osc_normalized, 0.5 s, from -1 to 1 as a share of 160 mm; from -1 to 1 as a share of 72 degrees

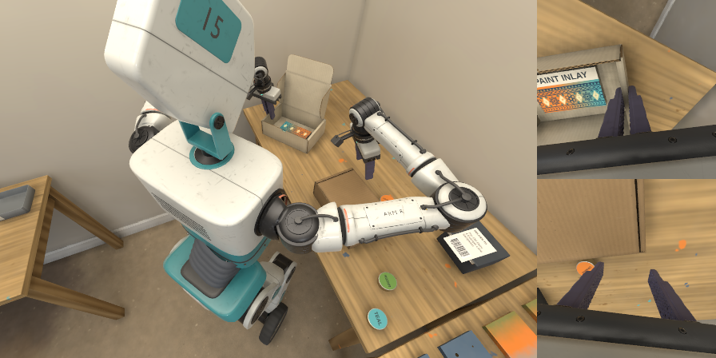R 458 -275 121, 21 -17 -96, 75 66 5, 77. L 580 199 65, 21 -1 -98, 3 100 0, 9. Base. Camera -163 -337 794, 47 37 -80, 56 -83 -6

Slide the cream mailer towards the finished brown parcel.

[-0.174, -0.609, -0.180, -0.065, -0.024, 0.132, -0.20, -0.256, -0.314, -0.001, 0.000, 0.000, -0.004, 1.00, 0.000, 0.000, 0.000]
